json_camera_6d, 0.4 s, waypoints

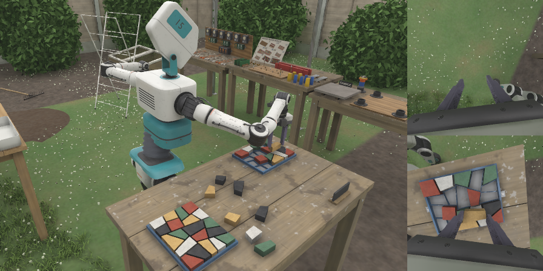R 387 44 1604, -2 89 46, 94 -14 30, 67. L -421 -258 2198, -1 88 47, 91 21 -36, 68. Base. Camera 873, 1 -88 -47
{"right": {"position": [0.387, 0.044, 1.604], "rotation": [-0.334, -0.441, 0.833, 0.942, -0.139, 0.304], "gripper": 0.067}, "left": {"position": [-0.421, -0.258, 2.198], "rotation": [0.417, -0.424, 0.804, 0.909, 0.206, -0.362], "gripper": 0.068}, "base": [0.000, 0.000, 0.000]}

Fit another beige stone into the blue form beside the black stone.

{"right": {"position": [0.412, 0.019, 1.672], "rotation": [-0.363, -0.439, 0.822, 0.932, -0.159, 0.327], "gripper": 0.058}, "left": {"position": [-0.421, -0.258, 2.198], "rotation": [0.416, -0.424, 0.804, 0.909, 0.204, -0.363], "gripper": 0.068}, "base": [0.000, 0.000, 0.000]}
